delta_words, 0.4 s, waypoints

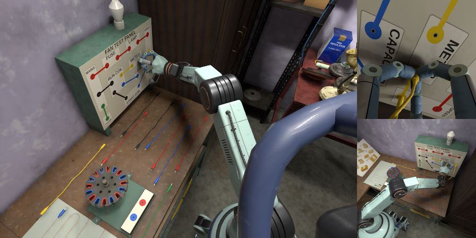R -157 576 845, -88 5 48, 0 -99 12, 6, tips 0 -12 131, 9 4 131, -10 5 131. Base. Camera 852, 4 77 63, 100 -5 0

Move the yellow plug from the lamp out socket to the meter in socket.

R right 2 open 1t500498500i501501500m499501500 B500500501
